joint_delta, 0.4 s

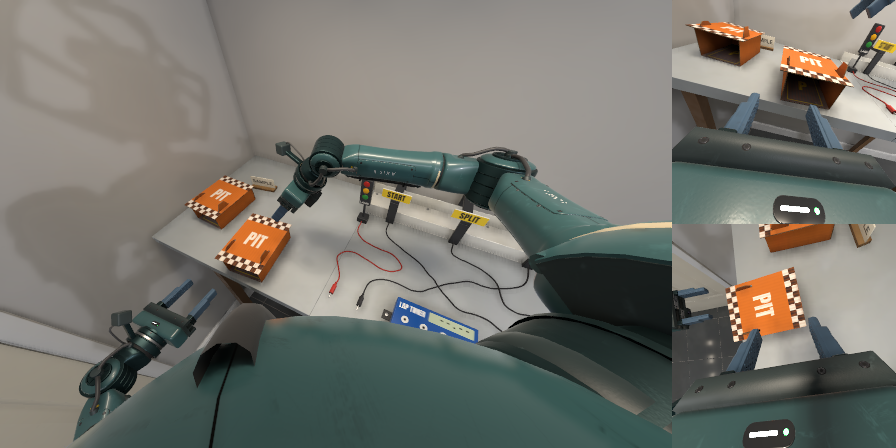R joints 69 34 -78 97 -112 57 14, 535 -38 180, 35 47 -81, 76 -65 -5, 66. L joints -13 13 9 94 -81 47 -91, 450 219 50, 76 -63 -17, -64 -77 -1, 66. Torso joints 463. Base. Camera 103 -26 587, 62 -22 -75, -33 -94 0

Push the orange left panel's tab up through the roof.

done
